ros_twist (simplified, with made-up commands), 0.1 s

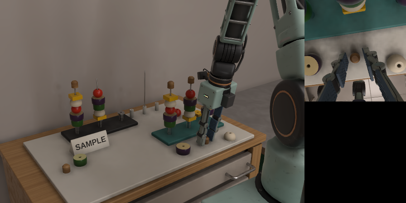R 439 -154 36, 17 2 -98, 16 -99 0, 33. Base. Camera -242 476 517, 78 -50 -37, -54 -84 0

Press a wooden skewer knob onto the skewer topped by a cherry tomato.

twist: {linear: {x: 0.000, y: 0.000, z: 0.000}, angular: {x: 0.00, y: 0.00, z: 0.00}}
gripper: {position: 0.000}
cmd_vel: {linear: {x: 0.000, y: 0.000}, angular: {z: 0.00}}
